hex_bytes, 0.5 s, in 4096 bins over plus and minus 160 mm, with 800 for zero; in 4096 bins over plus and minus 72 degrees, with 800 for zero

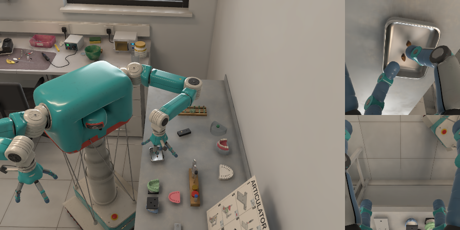R -467 945 637, 0 100 0, 70 0 71, 126, tips 0 -73 123, 72 0 123, 0 72 123, -72 0 123. L -25 1094 968, 0 100 0, -43 0 -90, 15, tips 0 14 123, 94 0 110, 0 -14 123, -90 0 114. Base. Camera 1142, 3 66 75, 100 -4 0

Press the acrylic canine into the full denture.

80080080080080080000080080080080080080080080080080080080092F17A6CB7FA804855E10800800800800800800800800800800800800800800800
